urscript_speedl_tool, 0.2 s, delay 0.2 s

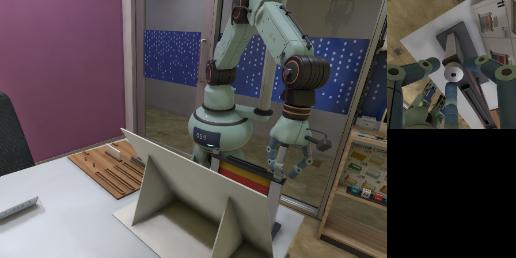R 250 293 525, 0 100 0, -99 0 11, 36, tips 0 -26 146, 23 13 147, -22 13 146. Base. Camera 491, 2 34 94, 100 -7 0

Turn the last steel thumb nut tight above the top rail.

speedl(in_tool([0.002, 0.004, 0.000, 0.02, -0.03, -2.09]), a=5)
rq_move(191)
set_thumb([0.000, 0.000, 0.000])
set_index([0.000, 0.000, 0.000])
set_middle([0.000, 0.000, 0.000])
set_base([0.000, 0.000, 0.00])
